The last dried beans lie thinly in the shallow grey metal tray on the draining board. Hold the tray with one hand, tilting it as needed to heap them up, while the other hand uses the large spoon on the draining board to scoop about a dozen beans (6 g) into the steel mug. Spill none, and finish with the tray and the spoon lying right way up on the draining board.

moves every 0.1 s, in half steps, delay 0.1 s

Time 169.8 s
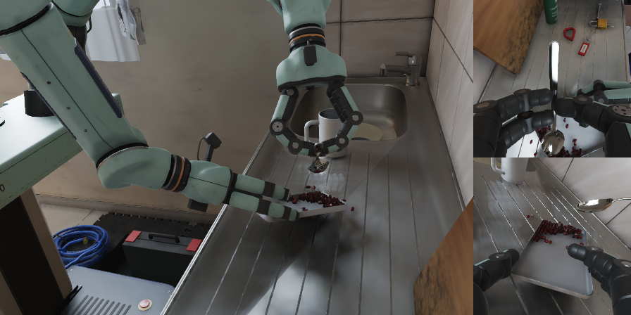C528 R499607401580555526550465421086t500441676i515531676m485567677e411486363 L521579389500581442400503505000t500514659i515491660m485492660e440483464

hold
hold
hold
hold
hold
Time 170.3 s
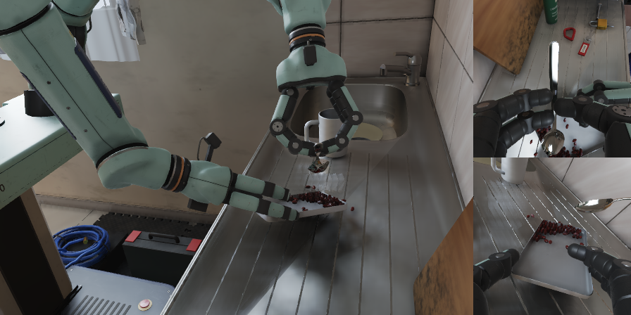C528 R499607401580555526550465421086t500441676i515531676m485567677e411486363 L521579389500581442400503505000t500514659i515491660m485492660e440483464

hold
hold
hold
hold
hold
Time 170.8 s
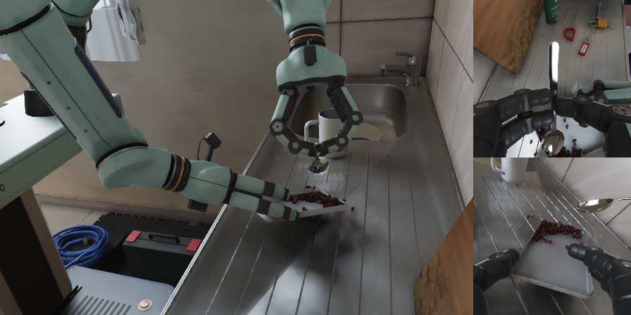C528 R499607401580555526550465421086t500441676i515531676m485567677e411486363 L521579389500581442400503505000t500514659i515491660m485492660e440483464

hold
hold
hold
hold
hold
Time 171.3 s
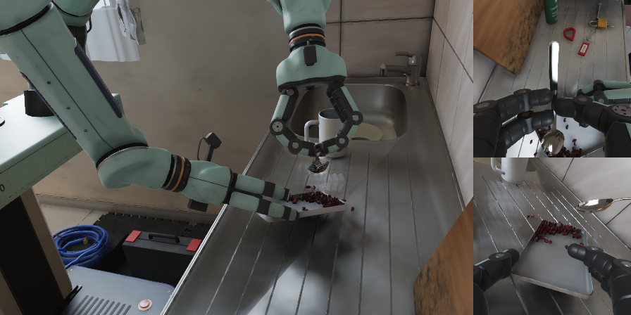C528 R499607401580555526550465421086t500441676i515531676m485567677e411486363 L521579389500581442400503505000t500514659i515491660m485492660e440483464

hold
hold
hold
hold
hold
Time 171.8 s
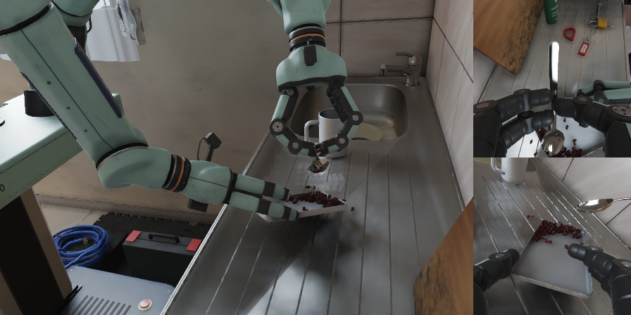C528 R499607401580555526550465421086t500441676i515531676m485567677e411486363 L521579389500581442400503505000t500514659i515491660m485492660e440483464

hold
hold
hold
hold
hold
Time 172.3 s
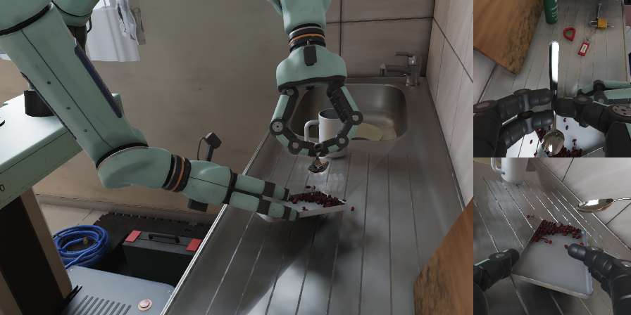C528 R499607401580555526550465421086t500441676i515531676m485567677e411486363 L521579389500581442400503505000t500514659i515491660m485492660e440483464

hold
hold
hold
hold
hold
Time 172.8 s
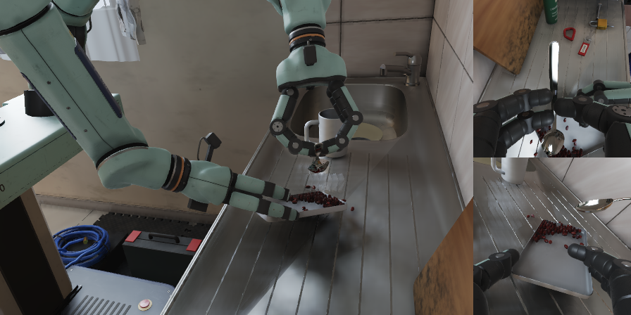C528 R499607401580555526550465421086t500441676i515531676m485567677e411486363 L521579389500581442400503505000t500514659i515491660m485492660e440483464

hold
hold
R496502502502500499500
R496504502504500500500
R496506502509502500500
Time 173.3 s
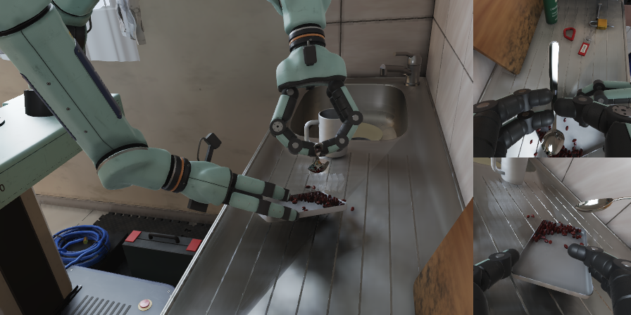C528 R499608400580554527550466420086t500441676i515531676m485567677e411487362 L521579389500581442400503505000t500514659i515491660m485492660e440483464

R496508502513502500500
R497510499518500500500
R497510499520500499500
R496512497520502499500 L497506499
R496512500520502499500 L496512495499498498500
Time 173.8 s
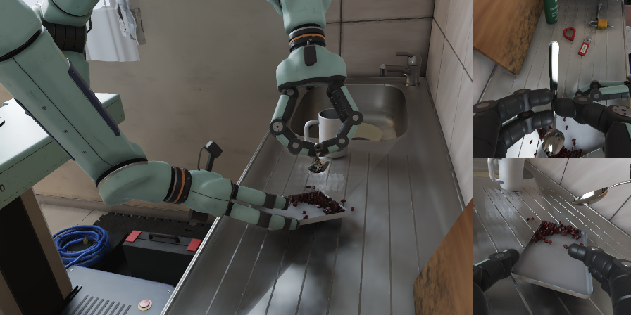C528 R499610400580551533549478416086t500441676i515531676m485567677e410492355 L521579389500581442400504505000t500514659i515491660m485492660e440483464

R496512500521500501500 L496522491
R496512500521500501500 L493532486501496497500
R496512500518500500500 L494540483500494496500
R496510502515500499500 L493542481498494496500
R496504502511500499500e500550473 L494540483498494496500t500497498m500503498
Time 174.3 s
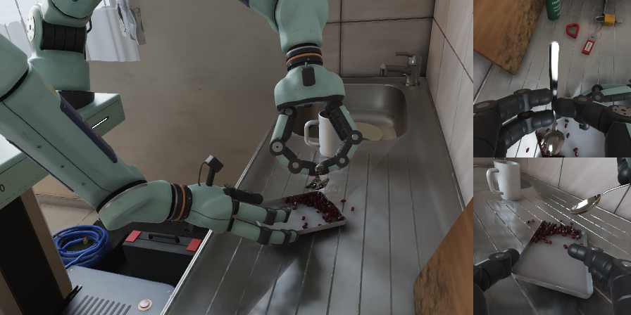C528 R499613399580545540548493412086t500441676i515531676m485567677e408501345 L520587385503581442400505502000t500514659i515491660m485492660e440485461

R497504504508500498500 L495536485
L494524487
L496516495499498498500
L497506499
R495500504503500501500 L496502502499498498500
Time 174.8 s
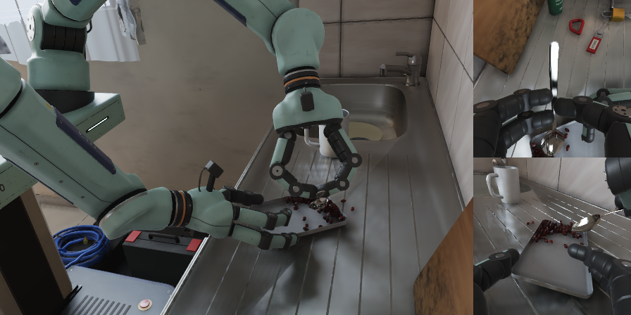C528 R499613399580543542547497412086t500441676i515531676m485567677e406505341 L519594381505581442400506500000t500514659i515492660m485492659e441490458

R495500504
hold
hold
hold
hold
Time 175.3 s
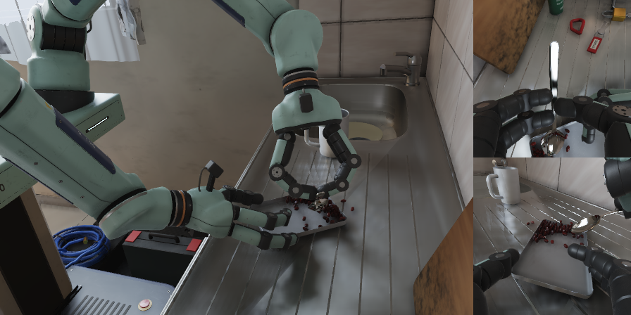C528 R499613399580543542547498412086t500441676i515531676m485567677e406505340 L519595381506581442400507500000t500514659i515492660m485492659e441489458

hold
hold
hold
hold
hold
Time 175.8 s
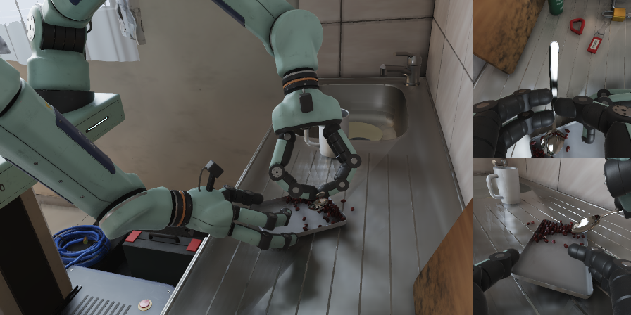C528 R499613399580543542547498412086t500441676i515531676m485567677e406505340 L519595381506581442400507500000t500514659i515492660m485492659e441489458

hold
hold
hold
hold
hold
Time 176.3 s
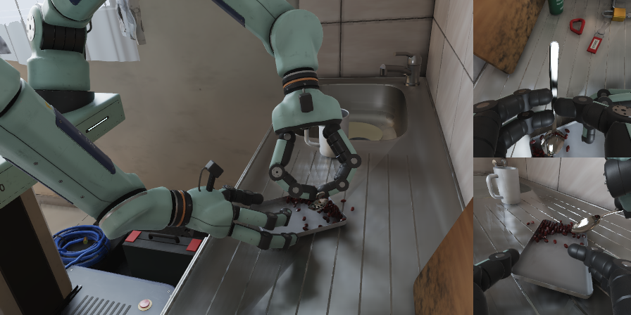C528 R499613399580543542547498412086t500441676i515531676m485567677e406505340 L519595381506581442400507500000t500514659i515492660m485492659e441489458

hold
hold
hold
hold
hold
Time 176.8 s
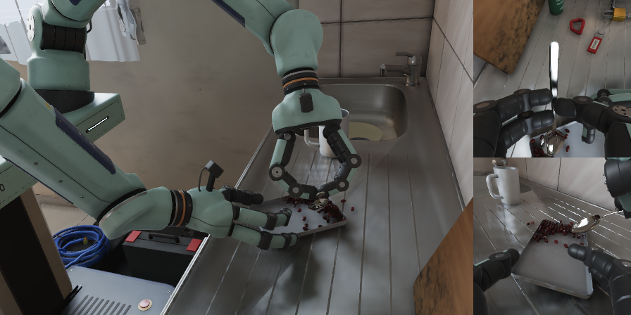C528 R499613399580543542547498412086t500441676i515531676m485567677e406505340 L519595381506581442400507500000t500514659i515492660m485492659e441489458

hold
hold
hold
hold
hold
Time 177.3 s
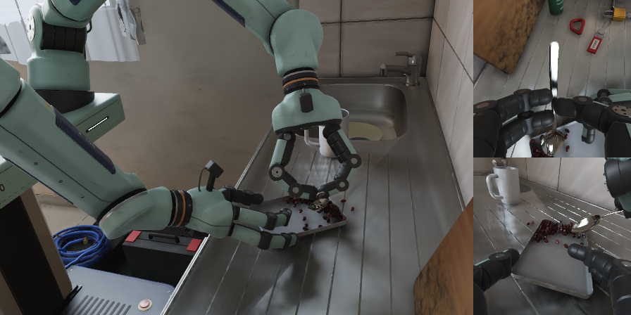C528 R499613399580543542547498412086t500441676i515531676m485567677e406505340 L519595381506581442400507500000t500514659i515492660m485492659e441489458

hold
hold
hold
hold
hold
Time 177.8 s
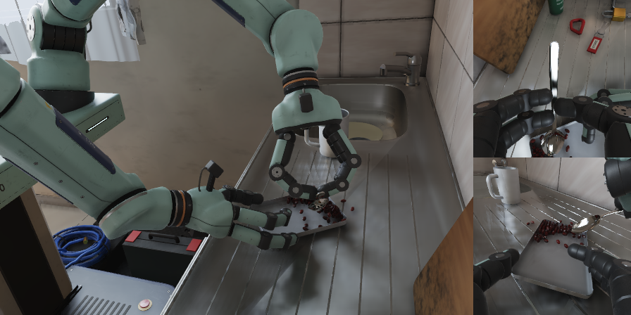C528 R499613399580543542547498412086t500441676i515531676m485567677e406505340 L519595381506581442400507500000t500514659i515492660m485492659e441489458

hold
hold
hold
hold
hold
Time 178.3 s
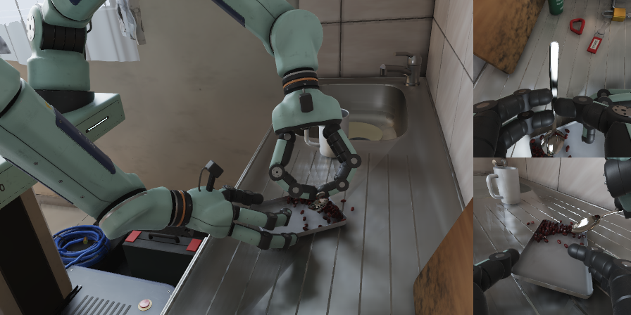C528 R499613399580543542547498412086t500441676i515531676m485567677e406505340 L519595381506581442400507500000t500514659i515492660m485492659e441489458

hold
hold
hold
hold
hold
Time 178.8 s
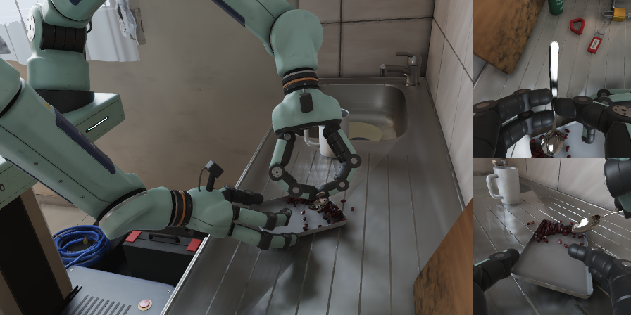C528 R499613399580543542547498412086t500441676i515531676m485567677e406505340 L519595381506581442400507500000t500514659i515492660m485492659e441489458

hold
hold
hold
hold
hold
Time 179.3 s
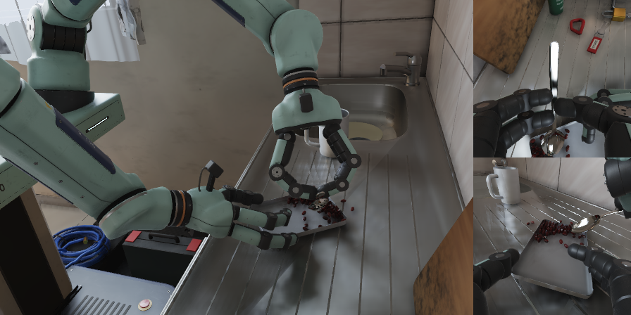C528 R499613399580543542547498412086t500441676i515531676m485567677e406505340 L519595381506581442400507500000t500514659i515492660m485492659e441489458

hold
hold
hold
hold
hold
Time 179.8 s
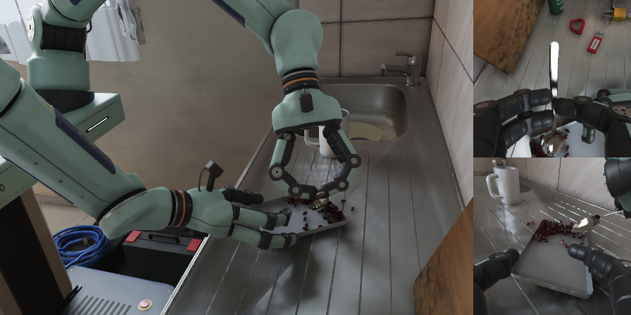C528 R499613399580543542547498412086t500441676i515531676m485567677e406505340 L519595381506581442400507500000t500514659i515492660m485492659e441489458

hold
hold
hold
hold
hold
